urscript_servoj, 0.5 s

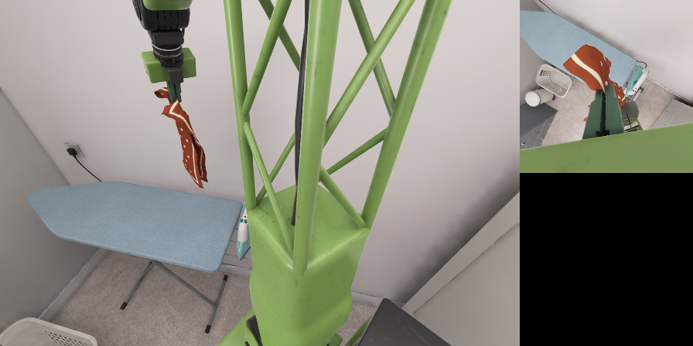R joints 14 0 116 0 44 0, 605 -134 1468, 34 -8 -94, -24 -97 0, 2. Torso joints 780. Base. Camera 1 134 1712, 55 -55 -63, -71 -71 0
servoj([0.2414, -0.0074, 2.0204, 0.0012, 0.7738, 0.0015])
rq_move(249)
set_torso([0.780])
set_base([0.000, 0.000, 0.0000])

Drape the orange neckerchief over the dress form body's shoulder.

servoj([0.2424, -0.0055, 2.0277, 0.0017, 0.7645, 0.0011])
rq_move(255)
set_torso([0.833])
set_base([0.000, 0.000, 0.0002])
